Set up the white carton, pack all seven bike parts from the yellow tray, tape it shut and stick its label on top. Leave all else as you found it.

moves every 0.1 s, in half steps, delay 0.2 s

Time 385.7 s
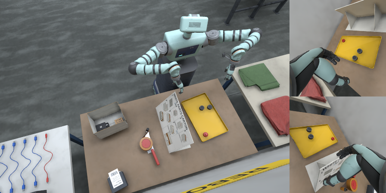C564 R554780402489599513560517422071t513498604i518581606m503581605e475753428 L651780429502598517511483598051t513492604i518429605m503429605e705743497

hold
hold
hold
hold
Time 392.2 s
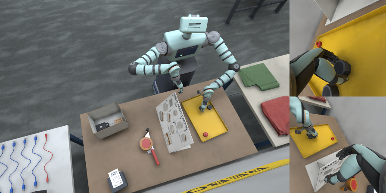C564 R554780402489599513560517422060t513503604i518576605m503576605e475753428 L624863393514599506524491597036t512486604i518437605m503439605e680793457

hold
hold
hold
hold
hold
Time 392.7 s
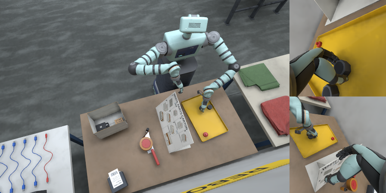C564 R554780402489599513560517422060t513503604i518576605m503576605e475753428 L624863393514599506524491597036t512486605i518437605m503439605e680793457

R518506487501502498500 L499482502
R546522457502508494500 L499452502
R565534439505510493500 L503428503
R571538435503510492500 L507414505500498500500t501484497i499510498
R576536439502512494500 L514406514500494506500t502482497i499512498
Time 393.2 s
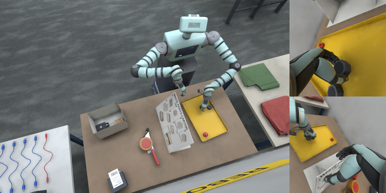C564 R563785394493598517557518420060t513503604i518576605m503576605e483757421 L624854393514599505524491597036t512486605i518437605m503439605e682788456

R580534444502514494500 L524402528499486519500t502480495i499513497m500506498
R587530455502514494500 L533404542499482525500t502479495i500514497
R594526465502516494500 L536406552499482525500
R599520481501516496500 L539412557500484523500
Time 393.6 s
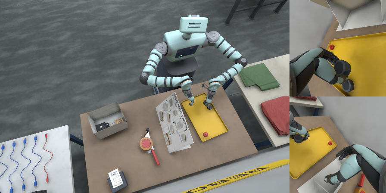C564 R581793381499598521549519415060t513503604i518576605m503576605e500763412 L628833398502600505516495599035t512485604i518437605m503439605e691777463

R600512505500516500500 L536418563501486522500
R600506529499516504500 L534422568499490519500
R596506546498514506500 L536426575501492515500
R591514553495512507500e597496504 L535432579503492510500
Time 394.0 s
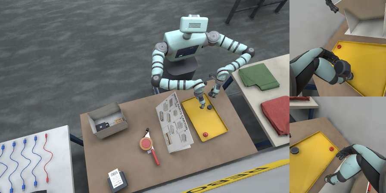C564 R603797381501597523538521410060t513503604i518576605m503576605e521763408 L635815412485599503507498600034t512485604i518437605m503439605e703767479

R586528549492508510500 L534434581504494506500
R580546543490506509500 L537436580506496502500
R575558534488506508500 L540436577507496498500
R568570523488504510500 L544436572509496493500
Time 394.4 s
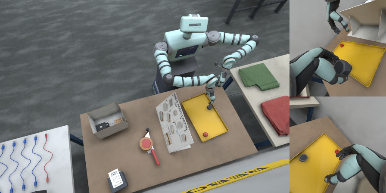C564 R623804391495598518530519407060t513503604i518576605m503576605e542762410 L644801429480598503502497600034t512485604i518437605m503439605e709755500

R563578513486500510500 L548434567511498487500
R557584508486498508500 L550430561513500481500
R547590507487500506500 L555430552518500475500
R531592503490500503500 L544444538515500476500
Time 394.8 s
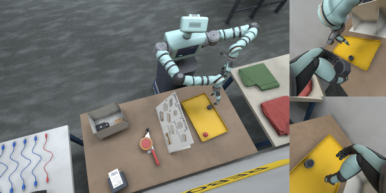C564 R638822395487599509528512405060t513503604i518576605m503576605e561771418 L655787444489599510499490599034t512485604i518437605m503439605e708745519

R513590500 L519472518509502488500
R500568500
R496530500
hold
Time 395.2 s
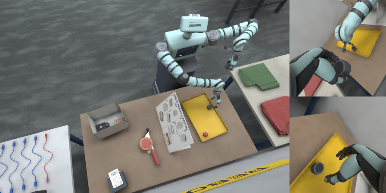C564 R642841395485599505528509404060t513503604i518576605m503576605e568782423 L661780450499598517499483598034t512485604i518437605m503439605e707744522

R497496503
hold
L497496501
hold
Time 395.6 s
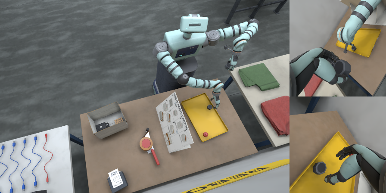C564 R642842395486599505528509404060t513503604i518576605m503576605e568782423 L661780450499598517499483598034t512485604i518437605m503439605e707744522

R496496499 L494496498
hold
hold
hold
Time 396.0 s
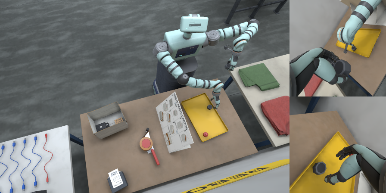C564 R642842395486599505528509404060t513503604i518576605m503576605e568782423 L661780449500598518499482598034t512485604i518437605m503439605e708744521

R495534502
R495570502
R497574503
R497564503
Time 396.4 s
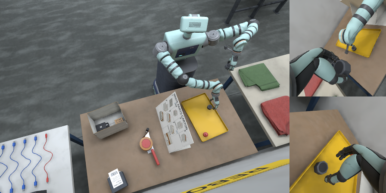C564 R642850395486599505528509404060t513503604i518576605m503576605e568787425 L661780449500598518499482598034t512485604i518437605m503439605e708744521

R495550502
R497536503
R497518503
hold
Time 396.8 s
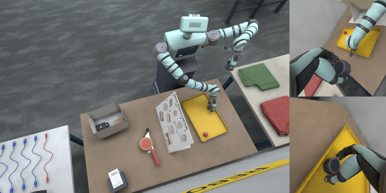C564 R642862395486599505528509404060t513503604i518576605m503576605e570794429 L661780449499598518499482598034t512485604i518437605m503439605e708744521

hold
hold
Rt500505500i500496500m500495500
R497496501
Rt500505500i500496500m500495500
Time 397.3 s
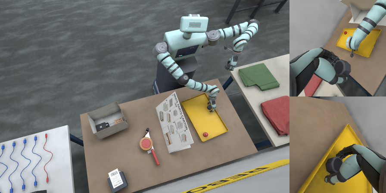C564 R642863395486599505528509404059t513504604i518575605m503575605e571794429 L661780449499598518499482598034t512485604i518437605m503439605e708744521

Rt499505500i500496500m500495500
Rt499505500i500496500m500495500
Ri500495500m500495500
Rt500504500i500495500m500495500
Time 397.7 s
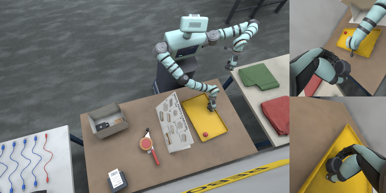C564 R642863395486599505528509404046t513510604i518570605m503569606e571794430 L661780449499598518499482598034t512485604i518437605m503439605e708744521

Rt500504500i500495500m500495500
Rt501500500i500498500m500494500
Rt500501500m500499500
Rt501509499i500495499m500498499
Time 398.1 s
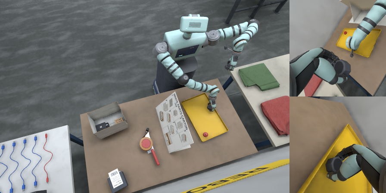C564 R642863395486599505528509404040t513512605i518566606m503563606e571794430 L661780449499598518499482598034t512485604i518437605m503439605e708744521

Rt501519497i500489498m500496498
Rt501523495i500486497m500493498
hold
Rt501522495i499485497m501491498
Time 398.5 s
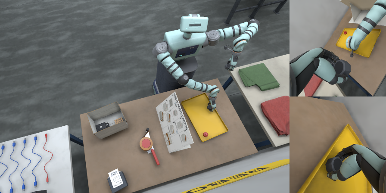C564 R642863395486599505528509404037t513515604i518564605m503563605e571794430 L661780449499598518499482598034t512485604i518437605m503439605e708744521

Li498515497m501506499
Rt502521495i499485497
hold
hold
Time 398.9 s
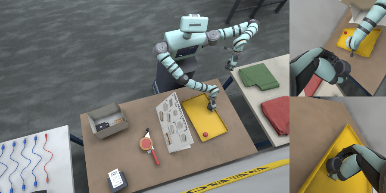C564 R642863395486599505528509404035t512515604i518563605m504562605e571794430 L661780449499598518499482598035t513485604i517437605m504439605e708744521

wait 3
R497480501
R497452501e495472483
R495430502e488458474 L476488506503500499500
R490416503 L443472515508502496500
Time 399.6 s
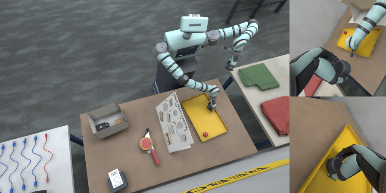C564 R642860395486599505528509404035t512515604i518563605m504562605e570791427 L661780449499598518499482598035t513485604i517437605m504439605e708744521

R475414505501496498500 L428456503512506496500e492478414
R449416506500490496500 L436446478514508497500
R431420508498486493500 L462450454511508498500
R424424510499486491500 L499464434507506498500
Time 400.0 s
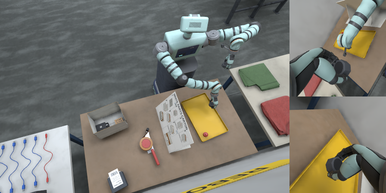C564 R638843396487599504530508405035t512515604i518563605m504562605e559781418 L650774450502597524501476597035t513485604i517437605m504439605e705739504

R426424511500486494500 L523484425500506500500
R430420510500486496500 L532508426491508501500
R433418509500486496500 L522538446486508503500
R433416507501488496500 L499566474483506505500
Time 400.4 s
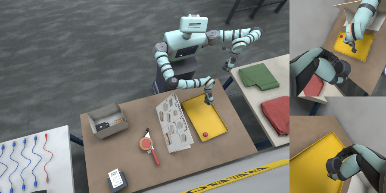C564 R622826397493600501541504409035t512515604i518563605m504562605e539772409 L651768434504596528506472596035t513485604i517437605m504439605e703741493

R433416507501488496500 L485560494484504503500
R434416505501488496500 L489526502
R435414504503490499500
R433416503504490500500t503522495
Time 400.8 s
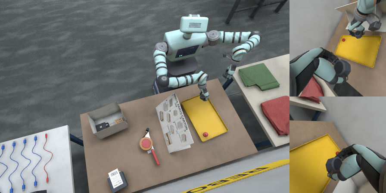C564 R608808398497600500550502413035t512515604i518563605m504562605e521762408 L651780428502598518511482598035t513485604i517437605m504439605e706747493

R431420502504490500500 Lt501481495
R427424503504492501500
R419432504506494502500
R412444506508494503500
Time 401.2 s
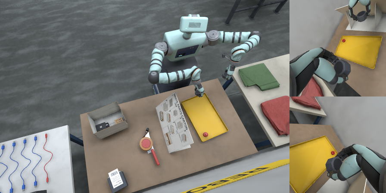C564 R595793399498600502556503417035t513515604i518563605m504562605e508754411 L651780428502598517511483598035t512485604i517437605m504439605e706747493

R406458506509494505500
R399474507510496508500
R398488511512498509500
R398498511512498509500 L499498502
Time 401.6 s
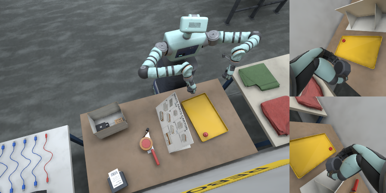C564 R573780400495600507560509420035t513515604i518563605m504562605e486748421 L651780428502598517511483598035t512485604i517437605m504439605e706747493

R422500509509498505500
R464500506
hold
R500498500501500503500
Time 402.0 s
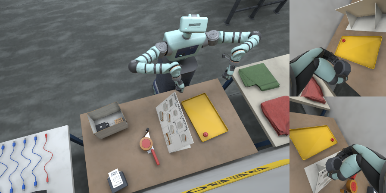C564 R555780402490599513560516422035t513515604i518563605m504562605e474748431 L651780428502598517511483598035t512485604i517437605m504439605e706748493

hold
hold
hold
hold
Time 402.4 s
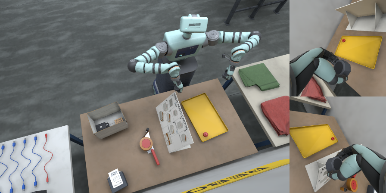C564 R554780401489598514560518422035t513515605i518563605m504562605e474748431 L651780428502598517511482598035t512485604i517437605m504439605e706748493

R501498503 L500498504
R503498503 L500498504
hold
hold
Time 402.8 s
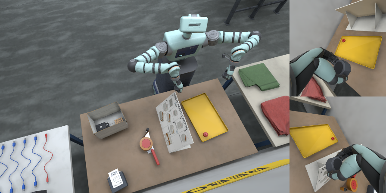C564 R554781402489598514560518422035t513515605i518563605m504562605e474748431 L651780429502598517511482598035t512485604i517437605m504439605e706748494

hold
B500499500
B500494499
B500488499
L493496502500500500500 B499482499
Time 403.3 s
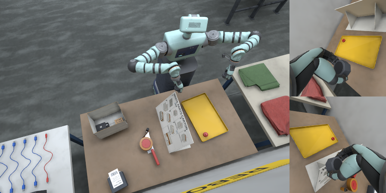C564 R554780402489598514560518422035t513515604i518563605m504562605e473748430 L651780429502598517511483598035t512485604i517437605m504439605e705748493

B499476498
B499470497
B499465496
B499460496
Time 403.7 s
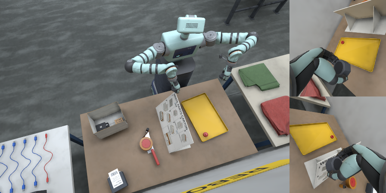C564 R545780400489598514560518422035t513515605i518563605m504562605e462748429 L642780426502598517511483598035t512485604i517437605m504439605e695747490

Rt501522494 B499455495
B498450495
B498445495
B498441494
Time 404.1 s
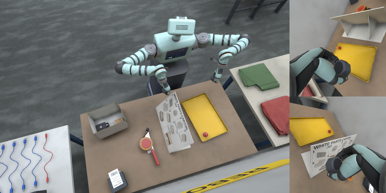C564 R526780396489598514559518421035t513515604i518563605m504562605e442748426 L622781421502598517513483598035t512485604i517437605m504439605e675748484

B498438493
B498436493
B498434493
B497431493
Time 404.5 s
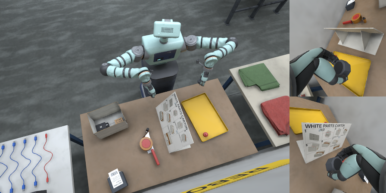C564 R501780391490598514557518420035t513515604i518563605m504562605e421748423 L598780415503598517514483597035t512485604i517437605m504439605e655748478

B497430493
B498429493
R497496503 B498429493
B497429493
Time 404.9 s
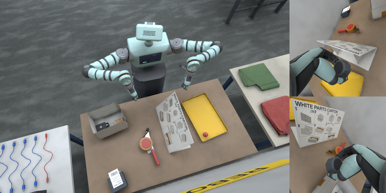C564 R464781385490598514555518419035t513515604i518563605m504562605e381748418 L561780406503598517517483597035t512485604i517437605m504439605e616748467

B497430493
B498431493
B498433493
Lt500481496i501514496m500506498 B498435494
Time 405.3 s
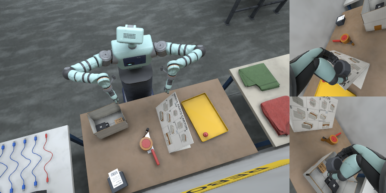C564 R430780380490598515554518417035t513515604i518563605m504562605e348748416 L528780399504598517519482597035t512485604i517437605m504439605e585748459

B498438494
B498441494
B498445494
Lt503480496i499513497 B498449495
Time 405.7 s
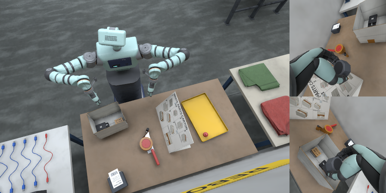C564 R399781377491598515552518416035t513515604i518563605m504562605e319748414 L497780394504598517521482596034t510486604i519438605m504440605e556748452

B498453495
B499458496
B499464497
Lt504480496 B499469497
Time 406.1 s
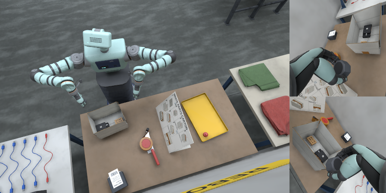C564 R375781375491598515551517416035t513515604i518563605m504562605e296748413 L473780390504598517522482596035t510486604i519438605m504440605e534748448

B499475497
B500481498
B500487499
B500492499
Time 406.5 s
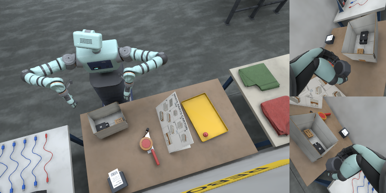C564 R362781373491598515550518415035t513515604i518563605m504562605e286748412 L461780388505598517523482596035t511486604i519438605m504440605e525748446

hold
hold
hold
Lt504480496
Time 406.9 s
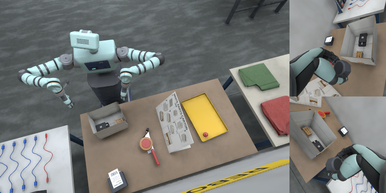C564 R358781373491598515550518415035t513515604i518563605m504562605e282748412 L457780387505598517523482596035t512486604i519438605m504440605e521748445

hold
L497496501
hold
hold
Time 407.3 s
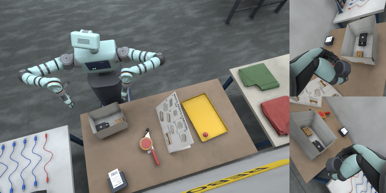C564 R359780373491598515550518415035t513515604i518563605m504562605e282748412 L457780387504598517523483596035t513486604i519438605m504440605e521748445

hold
L483504483503486497500
L465512463504472495500
L457516454505468493500
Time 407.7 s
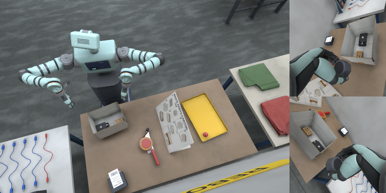C564 R359780373491598515550518415035t513515604i518563605m504562605e282748412 L456781385504598518519481596035t513486604i519438605m504440605e519747441

L455516454505466493500
L457514454505466493500
L460514458505468493500
L460516458505468493500
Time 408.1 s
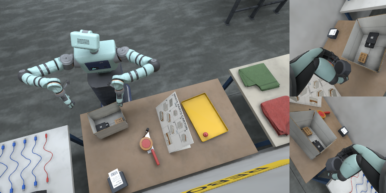C564 R358781373491598515550518415035t513515604i518563605m504562605e282748412 L447785375504597524493476597035t513486604i519438605m504440605e507745426

L460516458505466493500
L462516458504466495500
L465524463504470495500
L479552477501482496500
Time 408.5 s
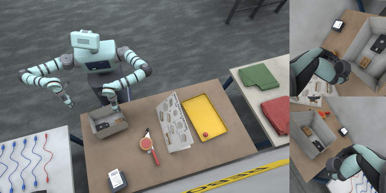C564 R358780373491598515550518415035t513515604i518563605m504562605e282748412 L438789365502596530468473591035t513486604i519438605m504440605e493742415

L493580491
L500594500
L503598503e506566485
L502598505e503568486
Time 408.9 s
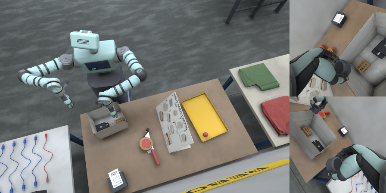C564 R358781373491598515550518415035t513515604i518563605m504562605e282748412 L435805361502595531460472588035t513486604i519438605m504440605e488749409

L501596503t501480496e499570487
L501598503
L501596503
L501588503
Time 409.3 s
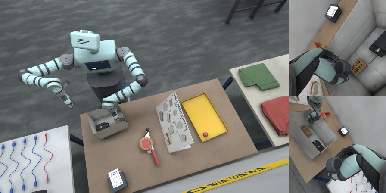C564 R358781373491598515550518415035t513515604i518563605m504562605e282748412 L435828361502595531460472588035t513486604i519438605m504440605e488764407

L500576504
L501560503
L501542503
L501520503
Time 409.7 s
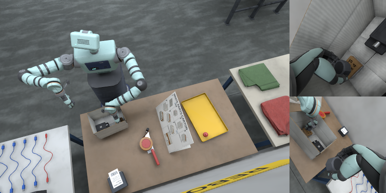C564 R358780373491598515550518415035t513515604i518563605m504562605e282748412 L435845361501595531460472588035t513486604i519438605m504440605e487773406

hold
hold
hold
hold
hold
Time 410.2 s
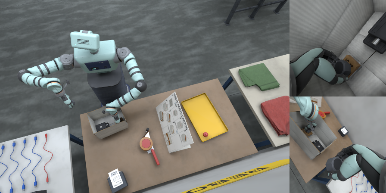C564 R358780373491598515550518415035t513515604i518563605m504562605e282748412 L435849361501595530461473588035t513486604i519438605m504440605e486777406

L502496501
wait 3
L501498503t501489499i499507499m500503500
Lt501500500i500501500m500501500
L501498503t500501500i500499500m500499500
